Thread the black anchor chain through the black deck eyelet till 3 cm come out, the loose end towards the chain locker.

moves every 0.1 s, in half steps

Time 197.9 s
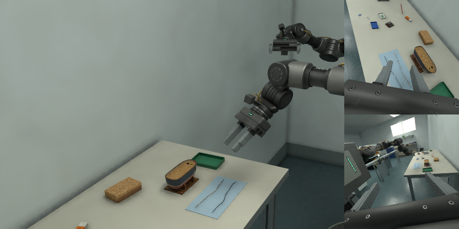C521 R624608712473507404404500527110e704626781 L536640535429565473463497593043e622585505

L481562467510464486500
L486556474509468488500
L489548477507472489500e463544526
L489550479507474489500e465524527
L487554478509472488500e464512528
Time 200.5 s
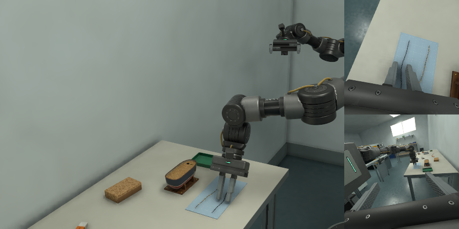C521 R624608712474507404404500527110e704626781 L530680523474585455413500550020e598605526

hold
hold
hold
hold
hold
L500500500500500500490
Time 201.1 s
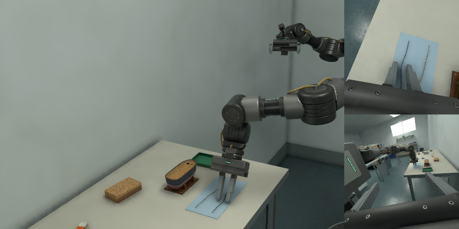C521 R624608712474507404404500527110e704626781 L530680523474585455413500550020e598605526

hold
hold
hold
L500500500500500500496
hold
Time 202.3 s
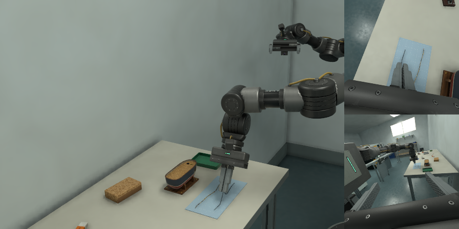C521 R624608712474507404404500527110e704626781 L529670523474585455413500550003e598600525

Re498500500 L502430499e498422501
L500426500e499420506
L500424500e501422506
L500428498e502430507
L500436498e504438507
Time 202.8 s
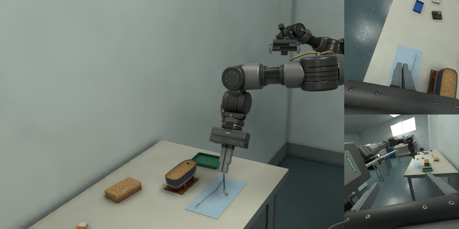C521 R624608712474507404404500526110e704626781 L530655523474585455413500550003e598582526

L498442501498502500500e504448509
L494448507498504500500e502456511
L490450514498506500500e499462514
L483450527500512500500e496462518
L474452541500518500500e495466521
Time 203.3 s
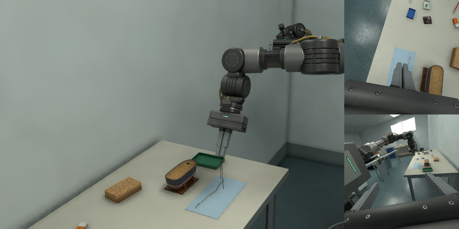C521 R624608712474507404404500526110e704626781 L527641526471585456417500555003e598571528

L465456553500524500500
L456466565500530502500
L449478574500534502500
L445490582498538501500
L443496583500538502500
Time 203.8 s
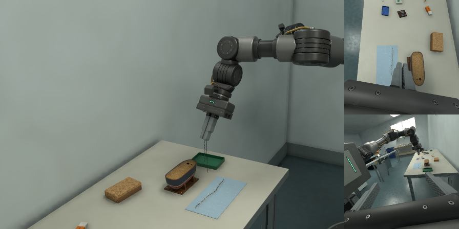C521 R624608712473507404404500527110e704626781 L516635543460585465434500575003e594566536

L445500582500538502500
L448500578500536502500e478510532
L454500571500534500500e481512528
L461500561500528500500e482518524
L468498546500522500500
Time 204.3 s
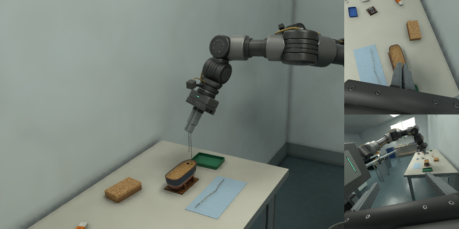C521 R624608712473507404404500527110e704626781 L505635560452584476456500590003e589567544

L478498534500516502500
L487498521501510502500
L493500513501506502500
hold
hold
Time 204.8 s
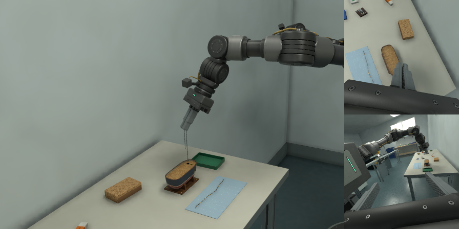C521 R624608712474507404404500527110e704626781 L502635564449584480462500593003e588568546

hold
hold
hold
hold
hold
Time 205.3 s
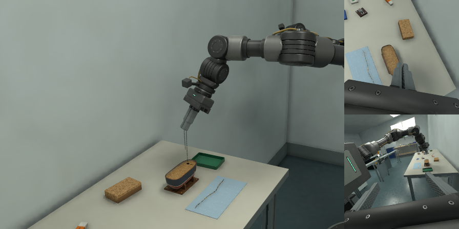C521 R624608712474507404404500527110e704626781 L502635564449584480462500593003e588568546

hold
hold
hold
hold
hold
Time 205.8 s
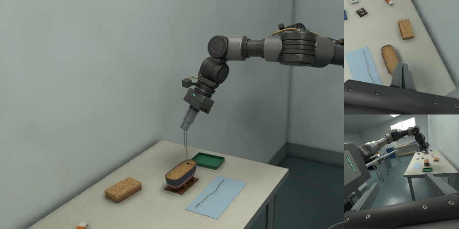C521 R624608712474507404404500527110e704626781 L502635564449584480462500593003e588568546

hold
hold
hold
hold
hold
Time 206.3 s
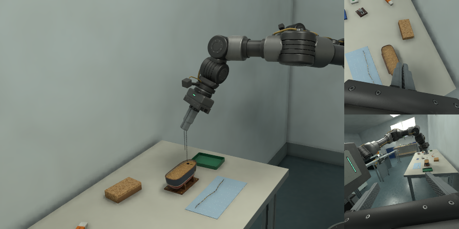C521 R624608712474507404404500527110e704626781 L502635564449584480462500593003e588568546

hold
hold
hold
hold
hold
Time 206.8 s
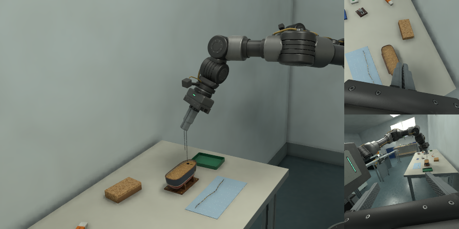C521 R624608712474507404404500527110e704626781 L502635564449584480462500593003e588568546

hold
hold
hold
hold
hold
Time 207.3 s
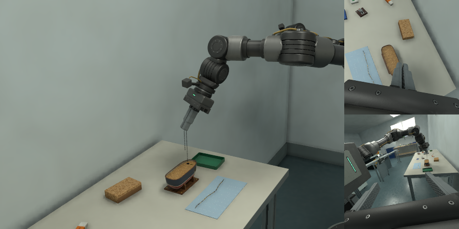C521 R624608712474507404404500527110e704626781 L502635564449584480462500593003e588568546

hold
hold
hold
hold
hold
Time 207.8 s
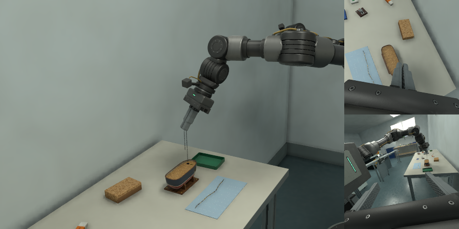C521 R624608712474507404404500527110e704626781 L502635564449584480462500593003e588568546

hold
L501502502
L501506502
L501510502
L500512502
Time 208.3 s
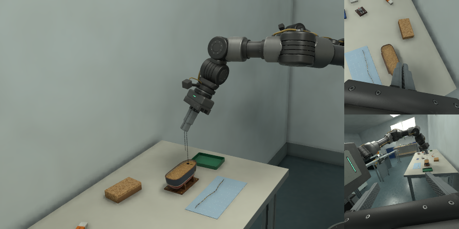C521 R624608712474507404404500527110e704626781 L502636564449584480462500593003e588569546

L500514502
L500516500
L500518498
L499522496
L499526496
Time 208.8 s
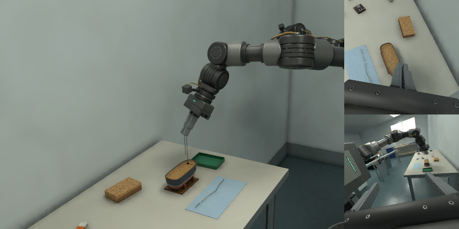C521 R624608712474507404404500527110e704626781 L502641564450584480462500593003e587571546

L498528493
L496528493e497522495
L496526493e497524495
L498524493e497524495
L499518496
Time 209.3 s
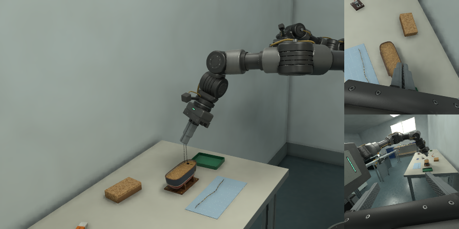C521 R624608712474507404404500527110e704626781 L501647562450584480462500593003e586576545

L499512496
hold
hold
hold
hold
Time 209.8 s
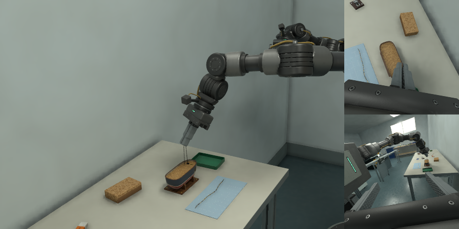C521 R624608712474507404404500527110e704626781 L501648562449584480462500593003e586577545

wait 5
L494504490500502500500
L489512477500504500500
L483522461500506500500
L478532454500508500500
L478540454500510500500
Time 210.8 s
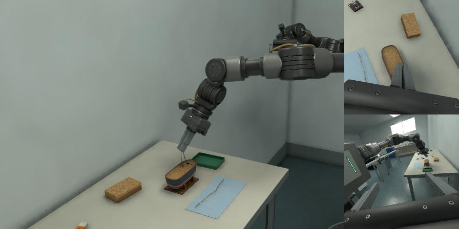C521 R624608712474507404404500527110e704626781 L498651557449584481465500594003e587579543

L481546460500508500500e501540488
L485550468500508500500e500536492
L488552474500506500500e499534498
L492542484500506502500
L496534491
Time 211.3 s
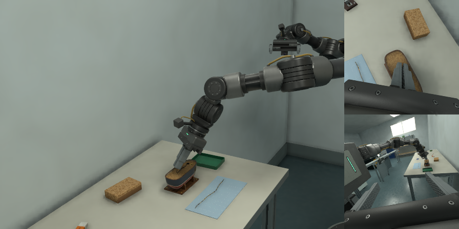C521 R624608712473507404404500527110e704626781 L494664548448584485471500596003e587587542

hold
L500506500
hold
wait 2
L500500500500500500511
hold
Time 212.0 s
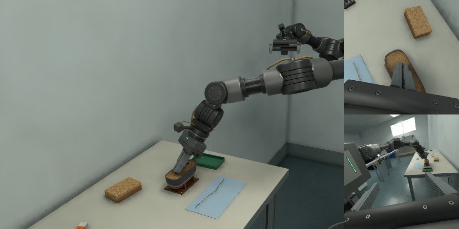C521 R624608712474507404404500527110e704626781 L494666548448584485472500596003e587588542

hold
hold
L500498500
L502488500
L506476501
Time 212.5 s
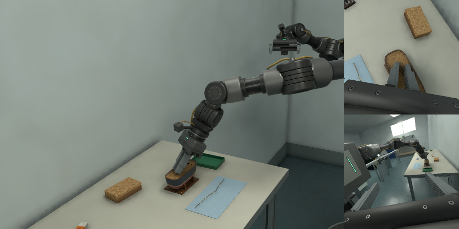C521 R624608712474507404404500527110e704626781 L494665548448584485472500596014e587588542

L512452503
L518432504500500500540
L525416508500500500540
L529410509500500500540
L527420507500500500528
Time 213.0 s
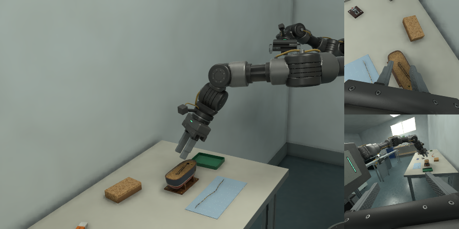C521 R624608712474507404404500526110e704626781 L498650549447584485472500596047e590581536

L519436505
L512464503
L504484501
hold
L500500500
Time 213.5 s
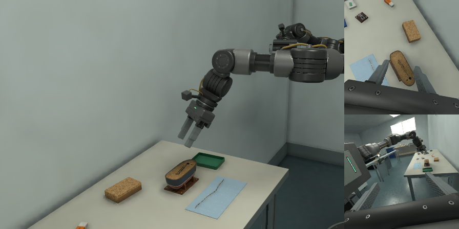C521 R624608712474507404404500527110e704626781 L501641550447584485472500596060e592578534

hold
hold
hold
hold
hold
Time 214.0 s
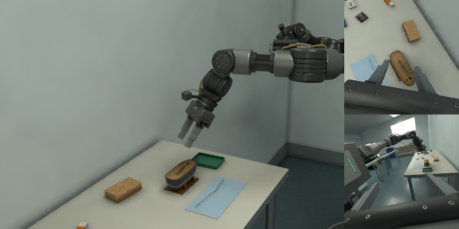C521 R624608712474507404404500527110e704626781 L501641550447584485472500596060e592578534

hold
hold
hold
hold
hold
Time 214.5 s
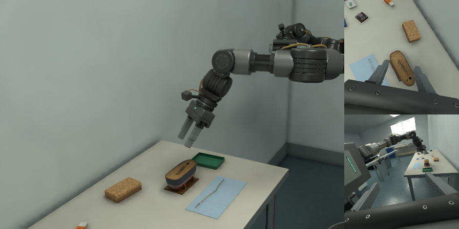C521 R624608712474507404404500527110e704626781 L501641550447584485472500596060e592578534

done
